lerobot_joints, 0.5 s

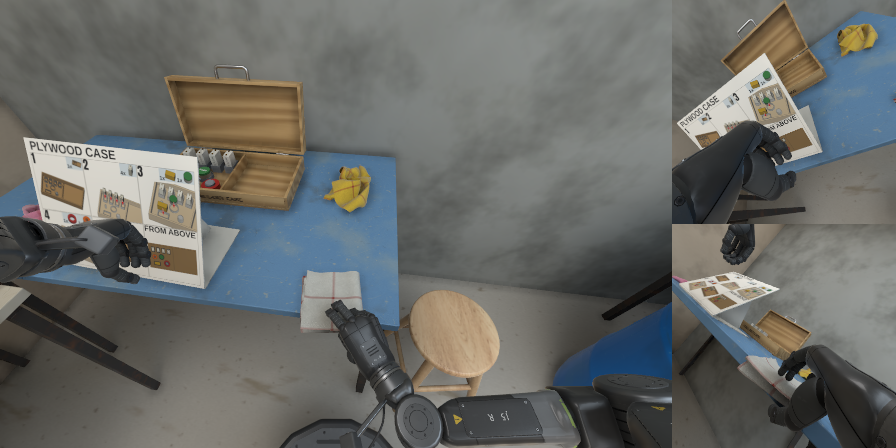R joints 36 40 -97 122 -62 -61 98, 350 -4 0, 64 37 -67, 58 34 74, 43, tips 15 18 124, 23 76 125, 6 76 125, -10 40 66, -21 39 60. L joints 73 92 -64 138 65 -70 55, 371 342 177, 0 0 -100, -100 -8 0, 17, tips 15 -31 124, 21 -63 125, 4 -63 125, -13 -63 122, -28 -65 109. Torso joints 251. Base. Head 0 42. Camera 112 1 561, 69 0 -72, 0 -100 0
{"right_j1.pos": 36.3, "right_j2.pos": 40.3, "right_j3.pos": -97.4, "right_j4.pos": 122.2, "right_j5.pos": -62.2, "right_j6.pos": -60.8, "right_j7.pos": 98.3, "right_grip.pos": 45, "right_thumb_x.pos": 15.2, "right_thumb_y.pos": 17.6, "right_thumb_z.pos": 124.4, "right_index_x.pos": 23.5, "right_index_y.pos": 75.6, "right_index_z.pos": 125.2, "right_middle_x.pos": 6.4, "right_middle_y.pos": 76.2, "right_middle_z.pos": 125.0, "right_ring_x.pos": -9.8, "right_ring_y.pos": 40.1, "right_ring_z.pos": 66.1, "right_little_x.pos": -20.9, "right_little_y.pos": 39.1, "right_little_z.pos": 59.6, "left_j1.pos": 73.4, "left_j2.pos": 91.9, "left_j3.pos": -63.6, "left_j4.pos": 137.6, "left_j5.pos": 64.7, "left_j6.pos": -70.2, "left_j7.pos": 55.5, "left_grip.pos": 17, "left_thumb_x.pos": 15.1, "left_thumb_y.pos": -30.9, "left_thumb_z.pos": 124.0, "left_index_x.pos": 21.0, "left_index_y.pos": -62.5, "left_index_z.pos": 125.4, "left_middle_x.pos": 3.9, "left_middle_y.pos": -62.6, "left_middle_z.pos": 125.1, "left_ring_x.pos": -12.6, "left_ring_y.pos": -62.7, "left_ring_z.pos": 121.7, "left_little_x.pos": -27.8, "left_little_y.pos": -64.5, "left_little_z.pos": 109.1, "t1.pos": 251.2, "forward.pos": 0.0, "left.pos": 0.0, "turn_left.pos": 0.0, "pan.pos": 0.0, "tilt.pos": 42.0}

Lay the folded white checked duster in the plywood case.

{"right_j1.pos": 37.2, "right_j2.pos": 39.5, "right_j3.pos": -96.5, "right_j4.pos": 123.3, "right_j5.pos": -59.6, "right_j6.pos": -60.9, "right_j7.pos": 96.1, "right_grip.pos": 29, "right_thumb_x.pos": 15.2, "right_thumb_y.pos": 24.9, "right_thumb_z.pos": 124.4, "right_index_x.pos": 23.5, "right_index_y.pos": 67.4, "right_index_z.pos": 125.2, "right_middle_x.pos": 6.3, "right_middle_y.pos": 66.4, "right_middle_z.pos": 125.0, "right_ring_x.pos": -9.9, "right_ring_y.pos": 40.6, "right_ring_z.pos": 65.7, "right_little_x.pos": -21.5, "right_little_y.pos": 39.1, "right_little_z.pos": 59.0, "left_j1.pos": 73.4, "left_j2.pos": 91.9, "left_j3.pos": -63.6, "left_j4.pos": 137.6, "left_j5.pos": 64.7, "left_j6.pos": -70.1, "left_j7.pos": 55.5, "left_grip.pos": 18, "left_thumb_x.pos": 15.0, "left_thumb_y.pos": -30.1, "left_thumb_z.pos": 124.8, "left_index_x.pos": 21.0, "left_index_y.pos": -63.0, "left_index_z.pos": 125.2, "left_middle_x.pos": 4.4, "left_middle_y.pos": -63.4, "left_middle_z.pos": 125.8, "left_ring_x.pos": -12.8, "left_ring_y.pos": -62.3, "left_ring_z.pos": 121.7, "left_little_x.pos": -27.7, "left_little_y.pos": -64.6, "left_little_z.pos": 109.1, "t1.pos": 251.2, "forward.pos": 0.1, "left.pos": 0.2, "turn_left.pos": 0.0, "pan.pos": -0.1, "tilt.pos": 42.0}
